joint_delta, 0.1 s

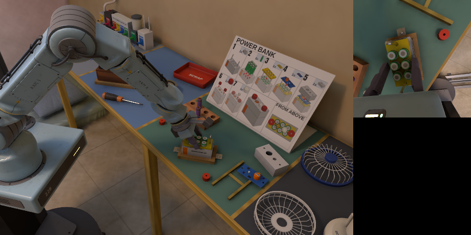R joints -5 41 22 108 -91 27 -92, 616 180 65, 50 1 -87, 1 -100 0, 50. Torso joints 500. Base. Camera 706 -486 725, -18 76 -63, 97 23 0

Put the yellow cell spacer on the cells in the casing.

R504496503500509501489510 B500500500
